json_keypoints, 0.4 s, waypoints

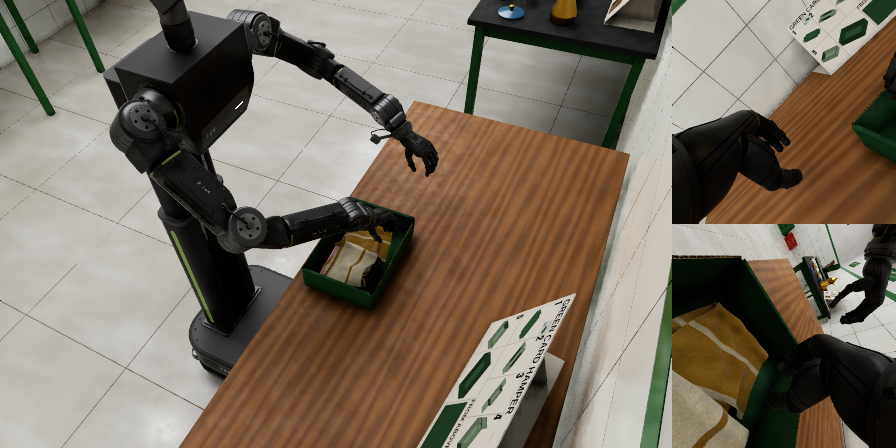R 493 111 876, 31 4 -95, 3 100 5, 29, tips 12 19 104, 17 61 106, 3 60 105, -11 61 102, -23 63 92. L 521 310 962, 20 -4 -98, -96 16 -21, 34, tips 12 -16 105, 18 -63 106, 3 -62 106, -11 -63 102, -23 -65 91. Base. Camera 917 -799 2075, -35 56 -75, 88 47 -7
{"right": {"points": [455.5, 106.5, 990.2, 492.0, 86.2, 875.0, 493.4, 135.4, 877.3], "thumb": [12.5, 18.5, 104.3], "index": [17.5, 60.6, 105.6], "middle": [3.2, 60.2, 105.1], "ring": [-10.5, 61.0, 102.3], "little": [-23.1, 62.6, 91.8]}, "left": {"points": [496.8, 314.9, 1079.0, 495.3, 314.6, 956.1, 547.1, 305.8, 967.2], "thumb": [12.5, -16.2, 104.5], "index": [17.5, -62.8, 105.8], "middle": [3.4, -62.3, 105.6], "ring": [-10.7, -62.7, 102.1], "little": [-23.4, -64.7, 91.4]}, "base": [0.0, 0.0, 0.000]}

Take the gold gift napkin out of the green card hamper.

{"right": {"points": [462.2, 98.4, 925.5, 507.0, 85.6, 812.3, 501.5, 134.2, 815.2], "thumb": [12.3, 18.5, 104.3], "middle": [3.2, 60.8, 105.1], "little": [-23.1, 62.5, 91.8]}, "left": {"points": [496.8, 315.0, 1079.0, 495.3, 314.7, 956.0, 547.0, 305.9, 967.1], "index": [17.6, -62.5, 105.6], "middle": [3.4, -62.4, 105.6], "ring": [-10.7, -62.8, 102.1], "little": [-23.5, -64.0, 91.7]}, "base": [0.0, -0.1, 0.000]}
